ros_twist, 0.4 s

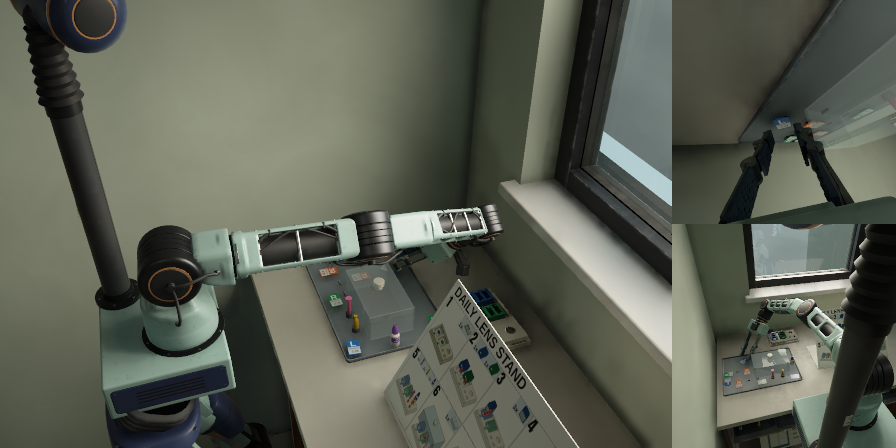R 560 275 47, -50 56 -66, -75 -67 0, 37. Base. Camera 63 -978 1110, 22 79 -58, 96 -29 -4

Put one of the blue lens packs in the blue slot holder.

twist: {linear: {x: -0.001, y: 0.000, z: -0.025}, angular: {x: 0.00, y: 0.01, z: 0.00}}
gripper: {position: 0.037}
cmd_vel: {linear: {x: 0.000, y: 0.000}, angular: {z: 0.000}}
